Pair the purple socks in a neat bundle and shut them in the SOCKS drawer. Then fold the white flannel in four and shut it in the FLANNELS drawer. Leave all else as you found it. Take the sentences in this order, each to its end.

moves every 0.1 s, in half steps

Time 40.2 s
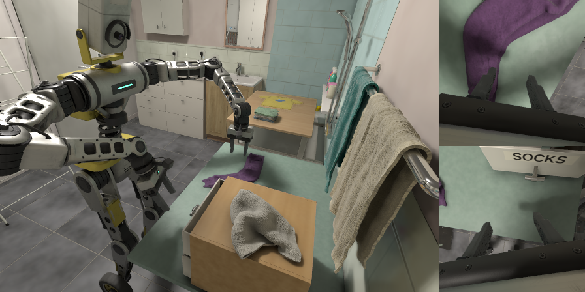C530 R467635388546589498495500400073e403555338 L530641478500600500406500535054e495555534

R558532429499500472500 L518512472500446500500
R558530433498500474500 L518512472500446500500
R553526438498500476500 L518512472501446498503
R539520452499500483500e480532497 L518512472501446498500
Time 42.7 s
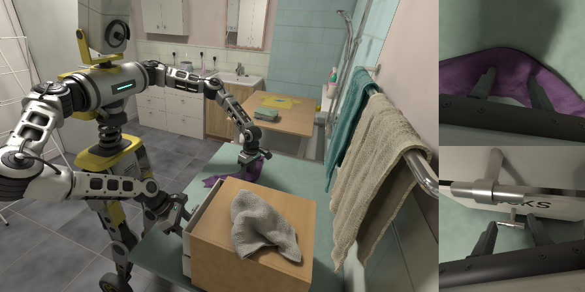C530 R488651372564577497495500400052e403571339 L541660462500600500429500430048e498571508

R504504501500500500477 L497512503500500500490
R503500499 L496512505500500500490
L496512505499500502490
L496512507501500503490
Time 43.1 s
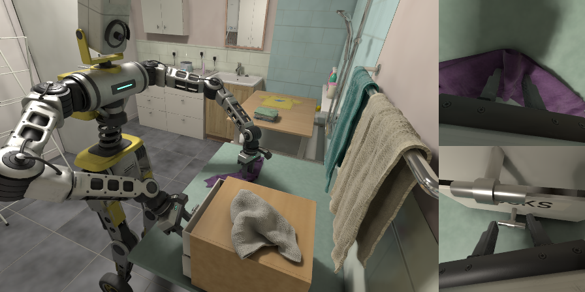C530 R488652372564577497495500400051e403571339 L541660462500600499429500430029e498571509

L494512506502500501490
L494514506502500501490
L494514506501500503490
L494514506501500503490
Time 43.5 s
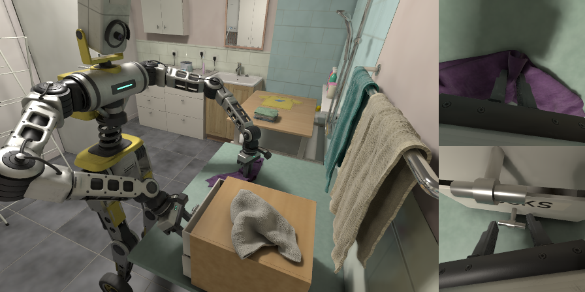C530 R488652372564577497495500400051e403571339 L540660462500600499429500430010e498571509

L494514506501500503491
L496514507502500501495
hold
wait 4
L496514507
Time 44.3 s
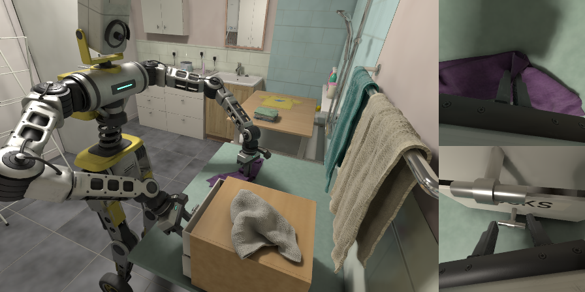C530 R488652372564577497495500400051e403571339 L540660462501600499429500430006e498571510

L493514508
hold
L493514508
hold
hold
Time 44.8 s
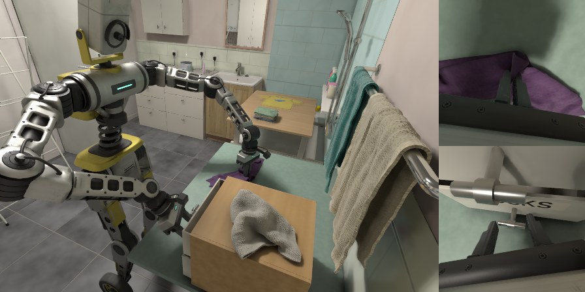C530 R488652372564577497495500400051e403571339 L540660463501600499429500430006e498570510

hold
R496500501 L496506507
R484500505499502502500 L496492507500500500500
R461500516500502506500 L496462505499496497500
R433502528500502513500 L499422502498494493500
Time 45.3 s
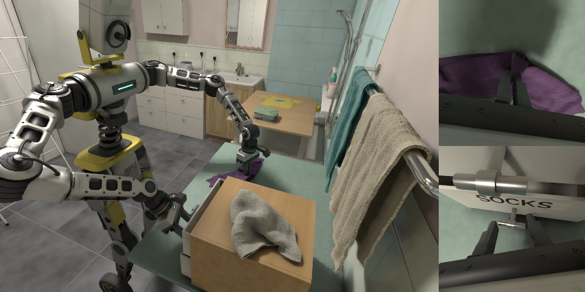C530 R485652374563577497495501400051e401571339 L540658463502600499430500429006e498568513

R416502535499502515500 L500398500496494492500
R409502537499502516500 L500392500495494490500
R409502539499502516500 L499390497495492490500
R407502538499502516500 L499390496495492490500
